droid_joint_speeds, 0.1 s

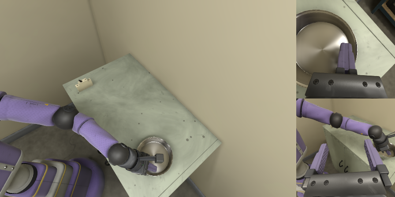R joints 45 41 -8 100 -50 84 -55, 341 -108 284, -9 99 -7, 99 10 13, 68. L joints 67 13 -56 53 -148 56 32, 581 91 53, 67 -5 -74, -8 -100 0, 0. Torso joints 403. Camera 547 8 664, -3 54 -84, 99 12 4

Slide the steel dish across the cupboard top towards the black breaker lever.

[0.00, 0.00, 0.00, 0.00, 0.00, 0.00, 0.00, 0.00, 0.15, 0.41, 0.11, 0.87, 0.18, 0.68, 0.10, 0.44, 0.000]
